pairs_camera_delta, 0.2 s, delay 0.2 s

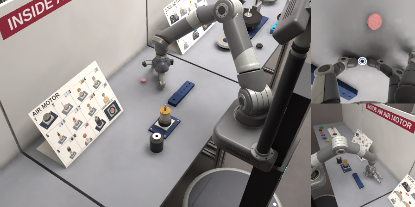R 29 -121 1953, -1 70 71, -11 -71 70, 22, tips 0 -25 158, 30 124 158, 0 20 160, -30 121 160. Base. Camera 1311, 1 -70 -71

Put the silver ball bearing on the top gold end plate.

position x=+0 y=+0 z=+0 grip=-19 thumb thumb_x=+0 thumb_y=+3 thumb_z=-1 index index_x=+0 index_y=+0 index_z=+1 middle middle_x=+0 middle_y=-4 middle_z=-1 ring ring_x=+0 ring_y=+4 ring_z=-3 | base forward=+0 left=+0 turn_left=+0.0
